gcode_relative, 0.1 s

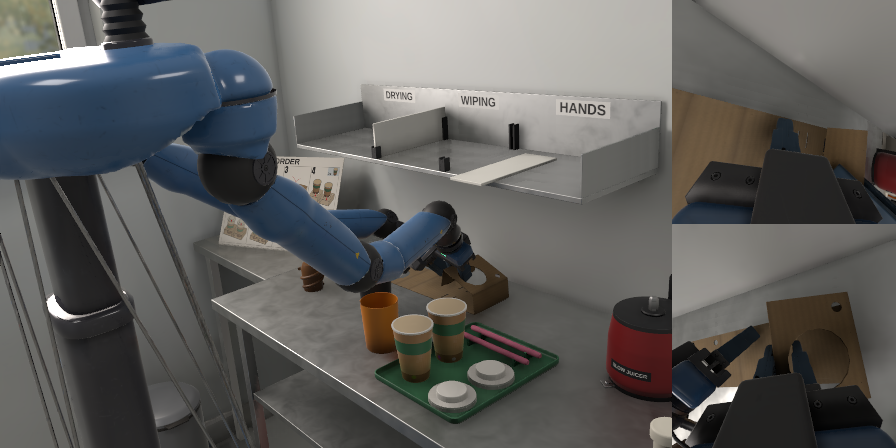R 746 9 64, 51 24 -82, 3 -96 -26, 24. L 789 91 20, 56 -45 -70, 4 -83 56, 0. Base. Camera -349 -1077 724, 54 78 -31, 80 -59 -10

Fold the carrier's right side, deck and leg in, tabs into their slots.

T1 G91 G1 X0.3 Y-0.1 Z-6.8 A-3.1 B0.3 C-0.3 S20.6
T2 G91 G1 X0.0 Y0.0 Z0.0 A0.0 B0.0 C0.0 S1.2
